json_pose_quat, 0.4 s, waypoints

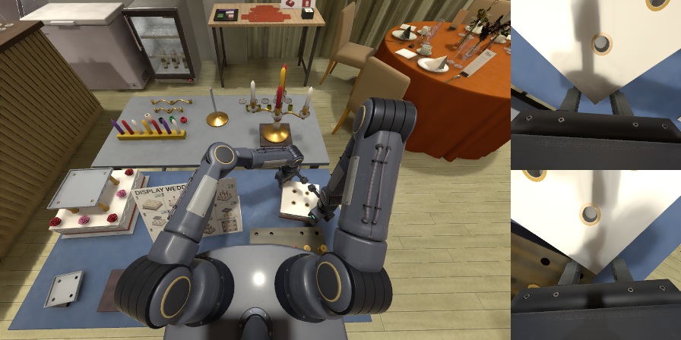R 319 -281 23, -1 -1 -100, 55 -83 0, 43. L 500 -160 22, 1 1 -100, -56 83 1, 42. Base. Head -1 56. Camera 46 -4 827, 56 -1 -83, -3 -100 0
{"right": {"position": [0.319, -0.281, 0.023], "rotation": [0.002, 0.958, 0.288, -0.008], "gripper": 0.043}, "left": {"position": [0.500, -0.160, 0.022], "rotation": [0.006, -0.292, 0.956, 0.005], "gripper": 0.042}, "base": [0.000, 0.000, 0.000], "head": [-0.026, 0.977]}

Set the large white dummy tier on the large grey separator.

{"right": {"position": [0.384, -0.268, 0.131], "rotation": [0.003, 0.911, 0.412, -0.011], "gripper": 0.040}, "left": {"position": [0.528, -0.105, 0.130], "rotation": [0.005, -0.411, 0.912, 0.006], "gripper": 0.039}}
